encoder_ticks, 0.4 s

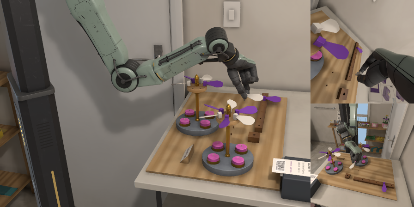R joints 38 17 101 27 -87 -66, 589 -282 1018, 15 -27 -95, 88 47 1, 0, tips 19 43 148, 22 69 150, 8 53 78, -13 50 70. Torso joints 773. Base. Camera -269 -1365 1622, 38 83 -42, 90 -44 -6
2482,2246,3201,2357,1058,1298,0,19,43,148,22,69,150,8,53,78,-13,50,70,773,0,0,2048

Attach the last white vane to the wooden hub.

2453,2130,3459,2218,994,1516,0,20,53,145,23,59,147,8,54,76,-13,52,68,773,0,0,2048
